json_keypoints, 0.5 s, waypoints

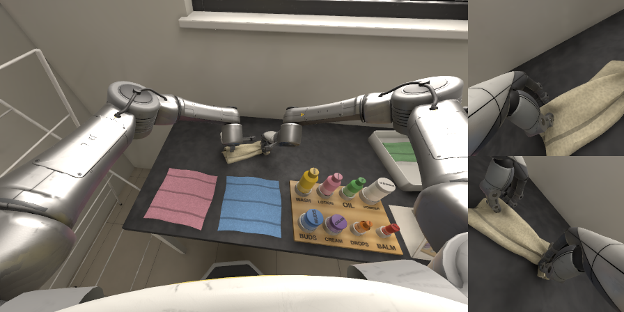R 663 -202 30, 0 0 -100, 96 26 0, 0, tips 19 53 131, 24 60 136, 6 62 136, -11 55 132. L 691 -28 29, 0 0 -100, -98 -19 0, 16, tips 17 -40 130, 24 -70 133, 6 -75 134, -11 -75 131. Base. Head -4 52. Camera 132 -7 693, 61 -4 -79, -7 -100 0
{"right": {"points": [663.9, -201.2, 150.2, 653.8, -204.4, 30.3, 673.0, -199.1, 30.2], "thumb": [19.3, 53.4, 131.0], "index": [23.9, 60.2, 135.8], "middle": [5.8, 61.7, 135.5], "ring": [-11.1, 54.8, 131.7]}, "left": {"points": [691.4, -27.5, 148.7, 673.9, -31.0, 28.8, 708.8, -24.4, 28.7], "thumb": [17.2, -40.4, 130.5], "index": [24.2, -69.8, 133.5], "middle": [6.4, -74.5, 134.0], "ring": [-11.3, -74.6, 131.4]}, "base": [0.0, 0.0, 0.000], "head": [-0.069, 0.908]}

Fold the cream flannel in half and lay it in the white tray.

{"right": {"points": [663.9, -201.1, 149.4, 653.6, -204.4, 29.4, 672.9, -199.1, 29.3], "thumb": [21.3, 76.3, 118.7], "index": [21.6, 39.9, 126.0], "middle": [6.0, 50.8, 130.0], "ring": [-11.1, 54.7, 131.7]}, "left": {"points": [693.4, -27.5, 148.6, 683.6, -29.5, 28.6, 703.2, -25.7, 28.6], "thumb": [17.9, -57.3, 125.0], "index": [23.4, -55.7, 130.9], "middle": [6.4, -63.2, 132.7], "ring": [-11.3, -66.1, 131.4]}, "base": [0.0, 0.1, 0.000]}
